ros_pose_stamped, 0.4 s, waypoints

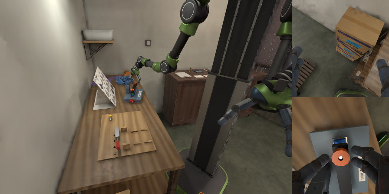R 72 -774 123, 0 0 -100, -64 77 0, 38, tips 0 -28 145, 12 27 147, -12 27 147. L 501 239 382, 64 0 -77, 0 -100 0, 126, tips 0 75 145, 12 -74 147, -12 -74 147. Base. Camera 889 239 618, -62 -64 -45, -73 69 2
right_pose: {position: {x: 0.0716, y: -0.7739, z: 0.1228}, orientation: {x: 0.340, y: -0.941, z: -0.001, w: 0.001}}
right_gripper: {position: 0.0383}
right_thumb: {thumb_x: 0.0000, thumb_y: -0.0285, thumb_z: 0.1451}
right_index: {index_x: 0.0115, index_y: 0.0274, index_z: 0.1466}
right_middle: {middle_x: -0.0115, middle_y: 0.0266, middle_z: 0.1468}
left_pose: {position: {x: 0.5015, y: 0.2391, z: 0.3821}, orientation: {x: -0.941, y: 0.000, z: -0.339, w: 0.002}}
left_gripper: {position: 0.1261}
left_thumb: {thumb_x: 0.0000, thumb_y: 0.0752, thumb_z: 0.1454}
left_index: {index_x: 0.0115, index_y: -0.0741, index_z: 0.1465}
left_middle: {middle_x: -0.0115, middle_y: -0.0741, middle_z: 0.1465}
base: {forward: 0.0000, left: 0.0000, turn_left: 0.000}

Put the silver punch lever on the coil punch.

right_pose: {position: {x: 0.0920, y: -0.7560, z: 0.1623}, orientation: {x: 0.373, y: -0.928, z: 0.015, w: 0.000}}
right_gripper: {position: 0.0387}
right_thumb: {thumb_x: 0.0000, thumb_y: -0.0291, thumb_z: 0.1451}
right_index: {index_x: 0.0115, index_y: 0.0276, index_z: 0.1470}
right_middle: {middle_x: -0.0115, middle_y: 0.0260, middle_z: 0.1468}
left_pose: {position: {x: 0.5015, y: 0.2389, z: 0.3821}, orientation: {x: -0.941, y: 0.000, z: -0.339, w: 0.001}}
